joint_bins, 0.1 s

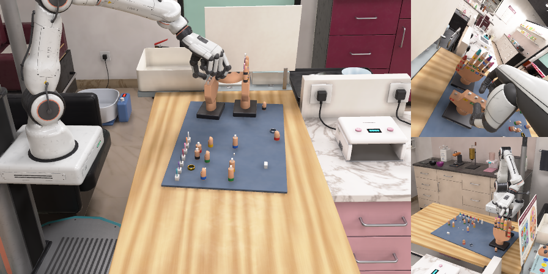R joints -37 9 104 -58 55 61, 600 283 145, 6 -2 -100, 97 -23 6, 18, tips 25 38 155, 26 92 157, 9 63 91, -14 60 80, -31 59 73. Torso joints 411. Base. Camera 714 -1308 823, -8 86 -50, 100 8 -2

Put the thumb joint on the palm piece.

131 124 133 130 124 124 45 128 130 128 128 128 128 128 128 129 128 127 133 129 126 132 128 128 128 128
